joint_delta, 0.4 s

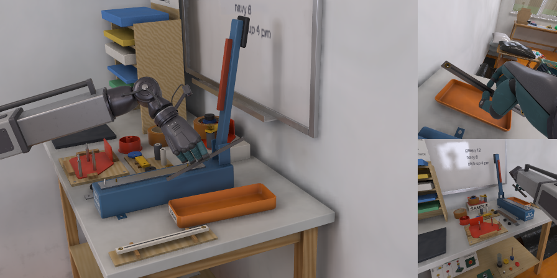R joints 41 103 203 -33 -70 90, 595 -590 923, 43 -24 -87, -48 -88 0, 0, tips 18 34 105, 19 59 104, 7 32 70, -8 29 64, -17 31 56. Torso joints 434. Base. Camera -313 -1432 1444, 69 63 -35, 66 -75 -4

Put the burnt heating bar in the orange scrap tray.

R509486525497552539500t500506495i501493497m500500501r500500499l500500501 B500500500
